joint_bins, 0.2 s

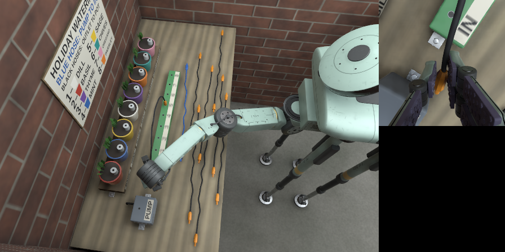R joints -16 111 -90 39 -88 110 112, 783 355 80, 11 -17 -98, -85 -53 0, 13. Torso joints 489. Base. Camera 601 621 1131, 6 -45 -89, -99 -13 0

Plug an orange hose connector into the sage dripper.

135 138 129 139 126 131 104 0 128 128 128 128
